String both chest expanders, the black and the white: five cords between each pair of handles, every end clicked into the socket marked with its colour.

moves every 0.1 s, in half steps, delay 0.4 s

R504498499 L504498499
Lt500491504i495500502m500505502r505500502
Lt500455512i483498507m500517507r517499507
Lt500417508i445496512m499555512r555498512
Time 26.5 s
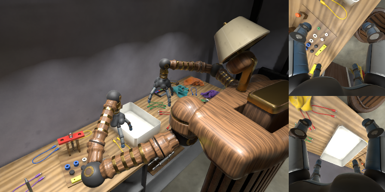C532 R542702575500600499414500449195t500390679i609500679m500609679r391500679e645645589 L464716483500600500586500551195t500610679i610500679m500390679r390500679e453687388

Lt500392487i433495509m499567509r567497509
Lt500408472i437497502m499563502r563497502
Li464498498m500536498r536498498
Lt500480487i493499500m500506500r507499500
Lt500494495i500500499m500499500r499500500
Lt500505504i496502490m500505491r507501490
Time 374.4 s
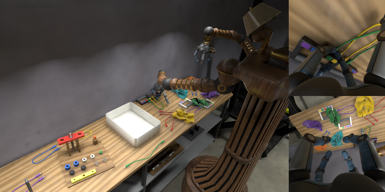C532 R642665680501600507404499528060t500460679i540500679m500539679r461500679e737616707 L548779691491599491570500428163t500649654i511495678m500466632r492492678e557682596

L508500489i495500497
L506500497502500498500
hold
hold
hold
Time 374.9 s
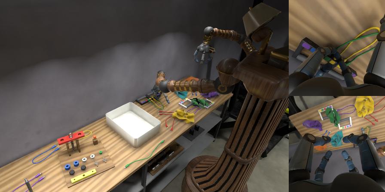C532 R642665679501600507404499528060t500460679i540500679m500539679r461500679e737616707 L551778688499600499569500427163t500649654i508493677m500466632r493489678e551684586

hold
hold
L500498498i508507502r492511502
hold
Li508505502
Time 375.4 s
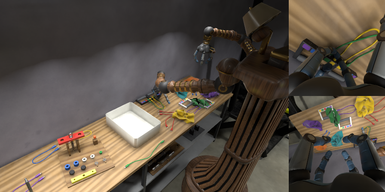C532 R642665679501600507404499528060t500460679i540500679m500539679r461500679e737616707 L551779688500600500569500427163t500649654i508493677m500466632r493489678e551684586

Lr493503501
Lr496501500
Lr498501499
hold
hold
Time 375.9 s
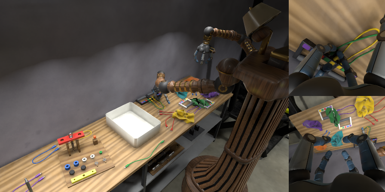C532 R642665679501600507404499528060t500460679i540500679m500539679r461500679e737616707 L551778688500600500569500427163t500649654i516500679m500466632r486499680e551684586

hold
L502504498
L500510500500498500500
L498512500
L498510502502498500500
L496508503
L494504503
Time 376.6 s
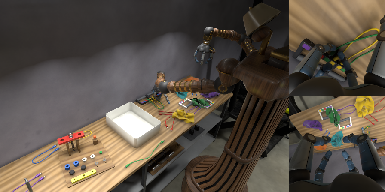C532 R642665679501600507404499528060t500460679i540500679m500539679r461500679e737616707 L551779688500600500569500427163t500649654i517500679m500466632r483500679e551684586

hold
hold
L498500498
hold
Lr511497497
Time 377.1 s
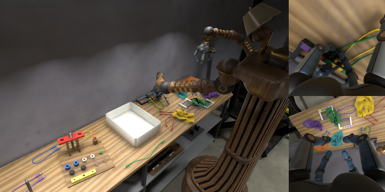C532 R642665679501600507404499528060t500460679i540500679m500539679r461500679e737616707 L550782689500600500570500428163t500649654i517500679m500466632r484502679e553686587

L500500498i486500494r515497492
Li483499490r516497491
Lr516496490
Lr516495489
hold
hold
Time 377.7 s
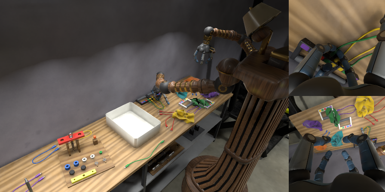C532 R642665679501600507404499528060t500460679i540500679m500539679r461500679e737616707 L550782689500600500570500428163t500649654i515500679m500466632r490502677e553686587

Lr515496490
hold
hold
L498496498496500503500
L496492499495500507500
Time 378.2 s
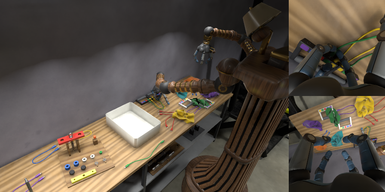C532 R642665679501600507404499528060t500460679i540500679m500539679r461500679e737616707 L550782689500600500570500428163t500649654i515500678m500466632r491500676e553686587

L496492501493500509500
L494494503491500509500
L493494505493500507500
L493494505495500505500
L491496507497500505500
L491498507499500504500
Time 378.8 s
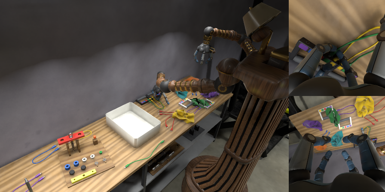C532 R642665679501600507404499528060t500460679i540500679m500539679r461500679e737616707 L549781689496600496570500428163t500649654i515501678m500466632r491500676e554685590

L491498507
L491498505
L490498503500500502500
L492498503
L500498498
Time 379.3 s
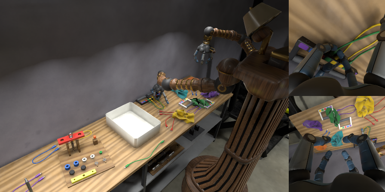C532 R642665679501600507404499528060t500460679i540500679m500539679r461500679e737616707 L548781690492599491570499428163t500649654i515505678m500466632r491504676e557683595

L503498493
L503498495
hold
hold
Li500496501r492500501
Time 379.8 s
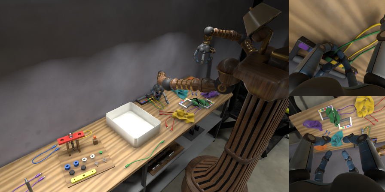C532 R642665680501600507404499528060t500460679i540500679m500539679r461500679e737616707 L548781690491599491570499428163t500649654i515504678m500466632r491503676e558683596

Li499494502
Li497492501r492500501
Li496492500r491500501
Li496495499r491499502
Li498500498r492498503
Li502506499r497496504
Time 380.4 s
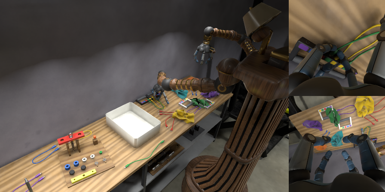C532 R642665680501600507404499528060t500460679i540500679m500539679r461500679e737616707 L548781690491599491570500428163t500649654i516501679m500466632r487502676e557683595

Li502506499r505495501
Li503504500r508495500
Li501501501r509495499
Li501500501r509498497
Lr508500496
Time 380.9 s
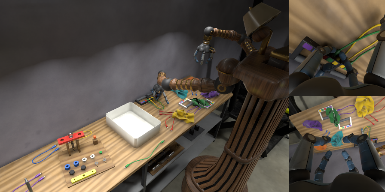C532 R642665680501600507404499528060t500460679i540500679m500539679r461500679e737616707 L548781690491599491570500428163t500649654i512496678m500466632r479502678e557683595

Lr503502497
L502500498i497501499r497504499
Li495501498r492506500
L505500491i494501497r492506500
L508498487r495503500
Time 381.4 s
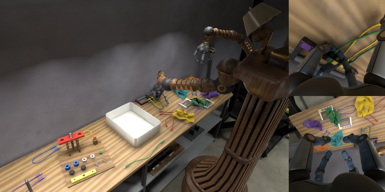C532 R642665679501600507404499528060t500460679i540500679m500539679r461500679e737616707 L548781690491599491570500428163t500649654i516500680m500466632r486499678e557683595

L508498485500504500500i498500498r501498500e495498495
L504500485500506500500i502500500r504496500
L501498490500504500500i503499502r505496501
L499498494500502500500i503499502
L500498498
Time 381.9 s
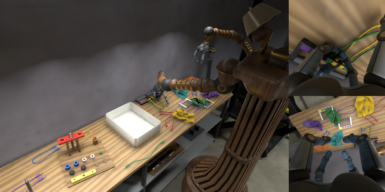C532 R642665680501600507404499528060t500460679i540500679m500539679r461500679e737616707 L549781689491599491570500428163t500649654i512501677m500466632r479506677e556683594

Lr501498500
Li501500500
hold
Li491500497r508499499
hold
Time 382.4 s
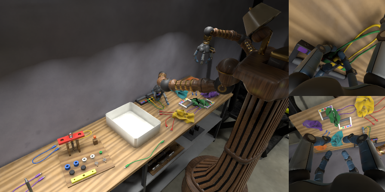C532 R642665679501600507404499528060t500460679i540500679m500539679r461500679e737616707 L549781687491599491567500426163t500649654i514500679m500466632r484502678e554683592

Lr509499498
Li489500495r511499496
Li487500493r513499494
Li485500492r515499492
Li483500490r517498490
hold
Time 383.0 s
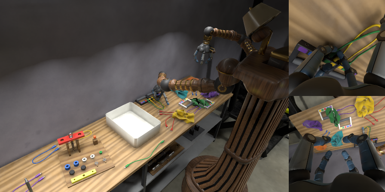C532 R642665679501600507404499528060t500460679i540500679m500539679r461500679e737616707 L549781687491599491567500426163t500649654i511500679m500466632r488500679e555683592

Li483501490
hold
hold
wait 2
L497498505
L493498509500498500500
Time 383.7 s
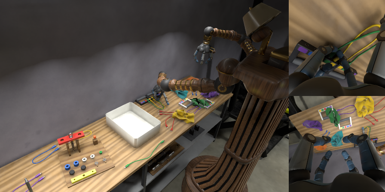C532 R642665679501600507404499528060t500460679i540500679m500539679r461500679e737616707 L549781687491599491567500426163t500649654i510500679m500466632r489500679e555683592

L491496509
L491496509
Li493495496r507494495
L494498503i490489493r510489494
Li488488492r512488492
L494498503i485488490r517488490
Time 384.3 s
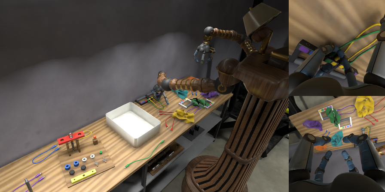C532 R642665679501600507404499528060t500460679i540500679m500539679r461500679e737616707 L548781689491599491568499426163t500649654i510505679m500466632r489505679e556683594

Li484488489r517488490
Li484491490r517490490
Li484494490r517494490
hold
hold
hold
